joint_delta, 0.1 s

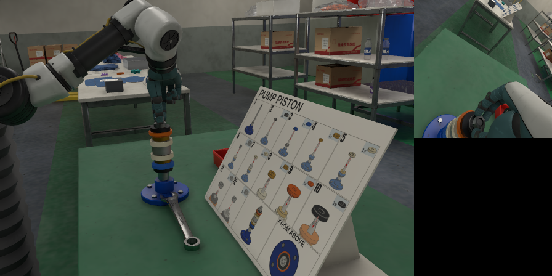R joints 28 28 94 65 -104 -55, 486 -292 1004, 0 0 -100, 32 95 0, 17, tips 15 30 124, 24 62 126, 7 62 125, -10 40 66, -21 39 59. Torso joints 444. Base. Camera 240 -1144 1209, 38 88 -29, 91 -40 -4

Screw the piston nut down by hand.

R496502507500506511490t501509497i499495498m499496498r500500499l500501499 B500500500
